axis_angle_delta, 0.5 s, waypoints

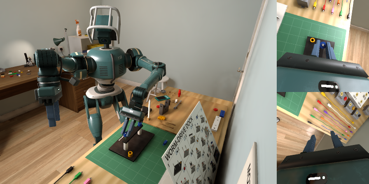R 638 -406 294, 26 -7 -96, 93 -25 27, 50. L 608 -121 111, 33 -54 -77, -86 -52 0, 20. Base. Camera 1201 -393 637, -79 45 -42, 48 88 3

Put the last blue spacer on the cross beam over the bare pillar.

right position: 0.0 0.0 0.0
left position: 0.0 0.0 -2.3; rotation: 0.46 0.76 -0.47 0.1; gripper: 0.0
base: 0.0 0.0 0.0
